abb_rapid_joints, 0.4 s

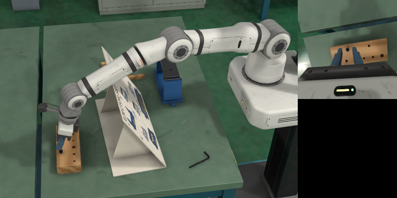R joints -12 73 39 -8 51 -156, 860 150 933, 30 -5 -95, -13 -99 1, 29. Torso joints 601. Base. Camera 807 1393 2195, -16 -74 -66, -98 20 1
MoveAbsJ [-12.3,73.0,39.4,-7.9,51.3,-156.5], vmax, fine, tool0;
g_MoveTo 29.0;
Set_torso [601.4];
Set_base [0.0,0.0,0.0];

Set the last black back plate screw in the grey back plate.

MoveAbsJ [-12.3,73.9,38.7,-8.0,51.0,-156.4], vmax, fine, tool0;
g_MoveTo 21.0;
